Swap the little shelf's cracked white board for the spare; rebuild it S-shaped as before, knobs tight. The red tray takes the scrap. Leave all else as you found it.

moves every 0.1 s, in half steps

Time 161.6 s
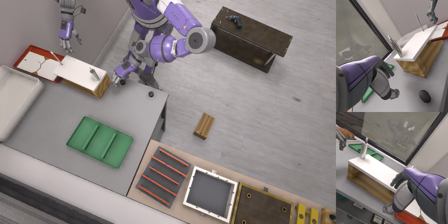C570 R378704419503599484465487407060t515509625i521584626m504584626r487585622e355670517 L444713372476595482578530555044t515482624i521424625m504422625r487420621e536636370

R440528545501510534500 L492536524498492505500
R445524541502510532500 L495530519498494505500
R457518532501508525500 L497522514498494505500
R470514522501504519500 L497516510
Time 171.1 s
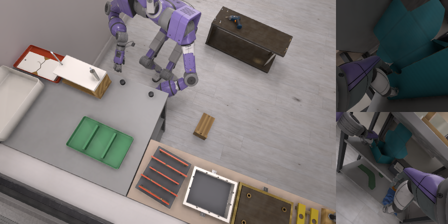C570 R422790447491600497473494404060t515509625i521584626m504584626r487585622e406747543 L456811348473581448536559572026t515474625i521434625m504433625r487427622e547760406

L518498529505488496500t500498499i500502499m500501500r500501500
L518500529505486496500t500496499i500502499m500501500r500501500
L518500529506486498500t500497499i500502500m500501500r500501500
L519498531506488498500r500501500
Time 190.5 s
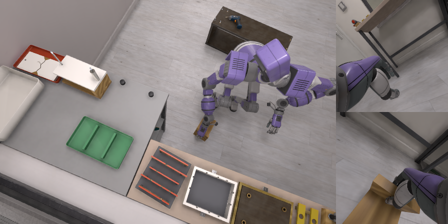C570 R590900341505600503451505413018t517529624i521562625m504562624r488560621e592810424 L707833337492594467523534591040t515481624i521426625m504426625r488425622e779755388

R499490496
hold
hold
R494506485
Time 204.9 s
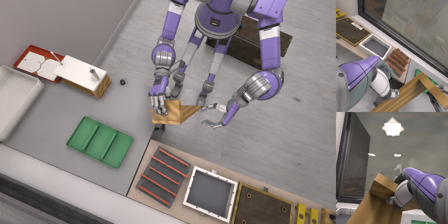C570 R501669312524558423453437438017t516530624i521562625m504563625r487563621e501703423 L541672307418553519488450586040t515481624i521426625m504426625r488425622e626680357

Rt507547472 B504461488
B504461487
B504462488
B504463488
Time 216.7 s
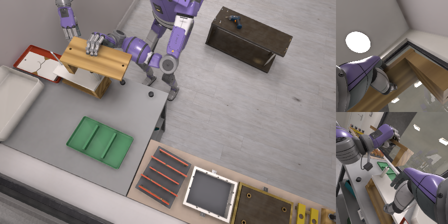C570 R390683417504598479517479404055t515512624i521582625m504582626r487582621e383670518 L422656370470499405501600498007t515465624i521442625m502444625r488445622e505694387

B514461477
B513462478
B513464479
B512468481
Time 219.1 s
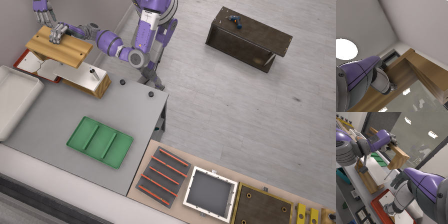C570 R354683440501598479506479402055t515512624i521582625m504582626r487582621e360670541 L380661389458499409510599495008t515465624i521442625m502444625r488445622e469695395

hold
L501500502
L501504502
L501508502
L500510500
L500510500
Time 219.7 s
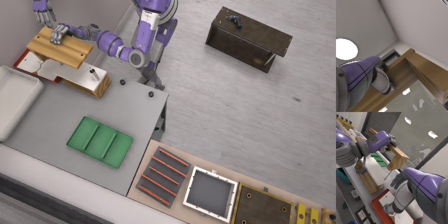C570 R354683440501598479506479402055t515512624i521582625m504582626r487582621e360670541 L380663389458499409510599495008t515465624i521442625m502444625r488445622e470695395

L500510500
L500510500
L500510500
hold
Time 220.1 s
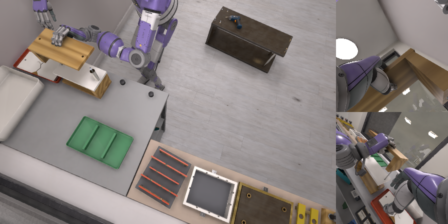C570 R354683440501598479506479402055t515512624i521582625m504582626r487582621e360670541 L380666389458499409510599495008t515465624i521442625m502444625r488445622e470696396

hold
hold
L500512500
L500528500t500456474r501509495
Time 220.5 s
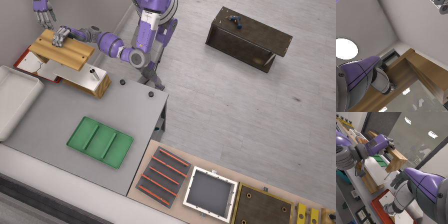C570 R354683440501598479506479402055t515512624i521582625m504582626r487582621e360670541 L380667389458499409510599495008t515465624i521442625m502444625r488445622e470696396

L500540500e506504504
L501542502e504504505
L501542502
L500544500
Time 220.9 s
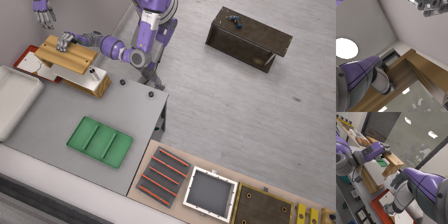C570 R354683440501598479506479402055t515512624i521582625m504582626r487582621e360670541 L380676389458499409510599494008t514465624i521443625m502444625r488446621e471698398

L500540500
L500534500
L500520500
L500506500
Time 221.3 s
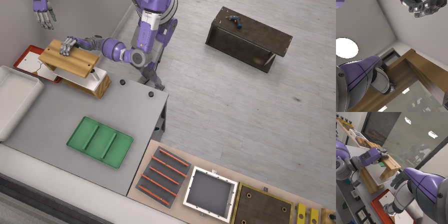C570 R354683440501598479506479402055t515512624i521582625m504582626r487582621e360670541 L380682389458499409510599494008t514465624i521443625m502444625r488446621e472699400

hold
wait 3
L500500500500502500500
L500500500501504502500
L500504500
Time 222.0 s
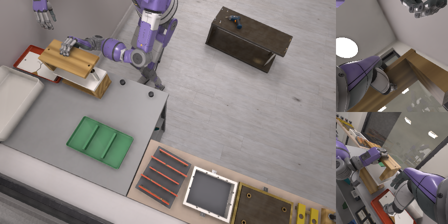C570 R354683440501598479506479402055t515512624i521582625m504582626r487582621e360670541 L380682389457499410509599495008t514465624i521443625m502444625r488446621e472699400

L500506500500502500500
L500510500
L500510500
L500512500
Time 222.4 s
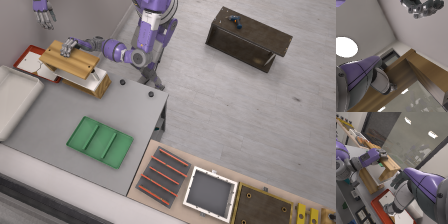C570 R354683440501598479506479402055t515512624i521582625m504582626r487582621e360670541 L380684389456499410509599495008t514465624i521443625m502444625r488446621e472699400

L500512500
L500510500
L501510502
L501510502
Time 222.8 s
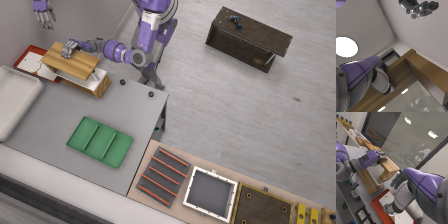C570 R354683440501598479506479402055t515512624i521582625m504582626r487582621e360670541 L380687389456499410509599495008t514465624i521443625m502444625r488445621e472700401

L500512500
L500512500
L500510500m503513494r501508496
L500506500
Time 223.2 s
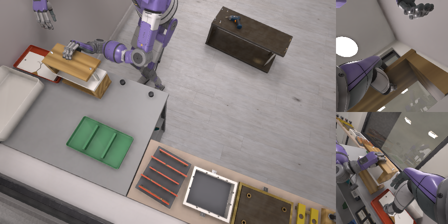C570 R354683440501598479506479402055t515512624i521582625m504582626r487582621e360670541 L380689389456499410509599495008t514465624i521443625m503444625r488445621e472700402

hold
Lm500510495
hold
L500500500t500463482i499522490m499508497r501506497
Lt499485495i500509497m500503499r500502499
L499500498t500501500i501500500m501500500r500499500
Lt500501500i501499500m501499500r500499500
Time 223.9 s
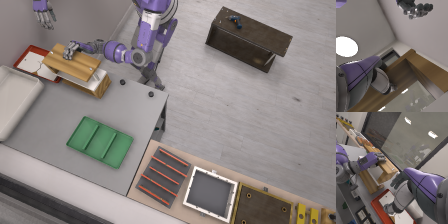C570 R354683440501598479506479402055t515512624i521582625m504582626r487582621e360670541 L380689389456499410509599495010t515467624i521442625m505443626r487445621e472700402

L500502500t500501500i500498500m501498500r500498500
L503502501t500501499i500498499m501498499r500498500
Lt500505499i500495499m501494499r500494500
L502500506t500509500i500488500m500489500r500489500
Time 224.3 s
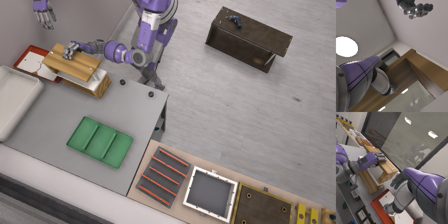C570 R354683440501598479506479402055t515512624i521582625m504582626r487582621e360670541 L380690389456499410509599495015t515469624i521439625m506440625r487442621e473701402

L504500509t500513500i500484500m499485500r500485500
L510500524t500512501i500486501m498486500r500487500e501504504
L520500539i500493500r500489500e506508509
L529500564e510514520
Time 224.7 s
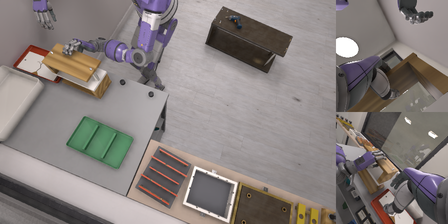C570 R354683440501598479506479402055t515512624i521582625m504582626r487582621e360670541 L383690394456499410509599495045t514483625i521423625m505424625r487426621e473701403

L540502579e515520528
L556508572506504498500e537520522
L572518551510508494500e560514506
L587530513518514491500e589502480
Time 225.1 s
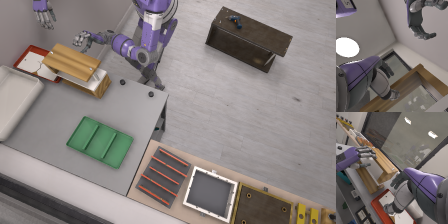C570 R354683440501598479506479402055t515512624i521582625m504582626r487582621e360670541 L393691408454504411511599498047t514484625i521422625m504422625r487422621e480705407

L593540481523518487500e609486459
L592542462525520486500e618468449
R502500499t500503500i500498500m500497500r500498500 L595544458525522486500e621452446
R515510494500498500500t500505500m500498500r500495500 L595544458525522486500e618440449
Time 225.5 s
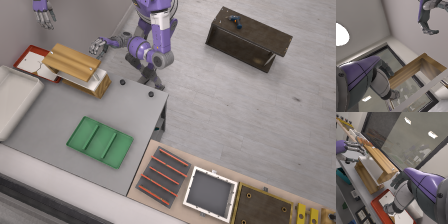C570 R354683440501598479506479402055t515512624i521582625m504582626r487582621e360670541 L412701402443523421522597512047t514484625i521422625m504422625r487422621e503699397

R532522489501496497500t501521497i500489499m500494499 L595544456525520486500e613428454
R553536481500492496500t500503500i500496500m500497500 L593544457525520486500e604418459
R570546475502490493500t501514498i500491499m500494499 L593544457526520483500e598408464
R581554470502488493500t500491501i500503500m501500500 L591540458526518483500e590402471
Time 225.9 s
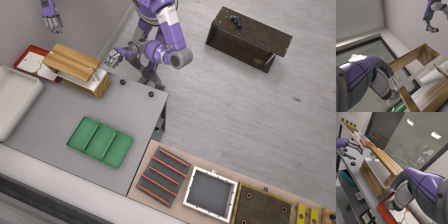C570 R364690436505598479510479403038t515523624i521575625m504576625r487578621e362675538 L431710394436542436535590525047t514484625i521422625m504422625r487422621e525683388

R586556468502488493500m500501500 L592538455527516481500e582394479
R587554466502488495500 L587534453528512478500
R589550465503488497500 L581528455529510476500
R590544460504490499500 L573520456527506475500
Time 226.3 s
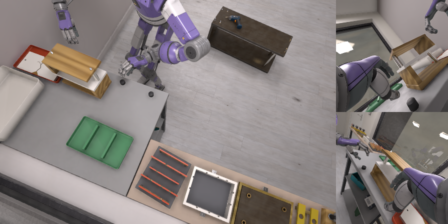C570 R382701429510598482517480404046t515516624i521577625m504577625r487578621e366686530 L449718386438563453551578537047t514484625i521422625m504422625r487422621e540661385

R591538458504490500500 L566514459526502473500
R593532457508490503500 L558510462525498471500
R592528455509492505500 L553506464523496472500
R595526452509492507500 L550504463522496470500
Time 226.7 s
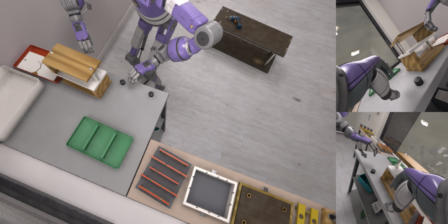C570 R401708420509599488524486404046t515516624i521577625m504577625r487578621e372696514 L462721378453581466564558550047t514484625i521422625m504422625r487422621e548643386

R595524452507492508500 L547502462522494470500
R597524451507492508500 L548504464522494470500
R595526452509492507500 L548504464522494470500
R595526452509492507500 L548504464522496470500
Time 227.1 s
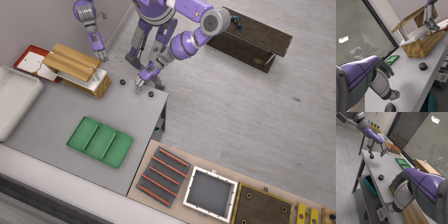C570 R421713411505600494530493405046t515516624i521577625m504577625r487578621e381702495 L472723371473594478572535560047t514484625i521422625m504422625r487422621e552630390

R591528452507492506500 L546504465522496470500
R582534442506494504500 L544510465522496470500
R565542431506496504500 L538518470521496472500
R543548423 L521528483518498480500
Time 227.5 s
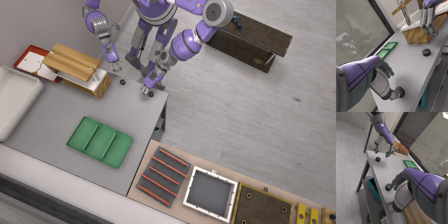C570 R437720399501600500535500406046t515516624i521577625m504577625r487578621e393704479 L482725365494600493576510565047t514484625i521422625m504422625r487422621e551622391

R522552420501498502500 L505536496516500487500
R509544434 L499528503
R504532449 L499512503503500497500
R500518472
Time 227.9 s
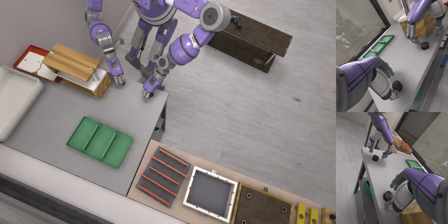C570 R440729385499600501535501407046t515516624i521577625m504577625r487578621e398702471 L483730364500600500576500565047t514484625i521422625m504422625r487422621e549625388

R498506490497500499500
hold
hold
hold
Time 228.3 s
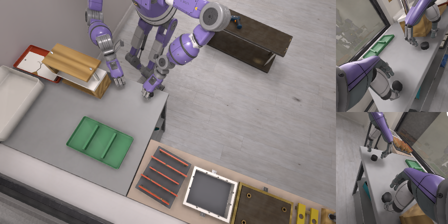C570 R440730384500600500536500407046t515516624i521577625m504577625r487578621e398702470 L483730364500600500576500565047t514484625i521422625m504422625r487422621e549625388

Le507510508
hold
L499500498e517514515
R500500500 Le514514514
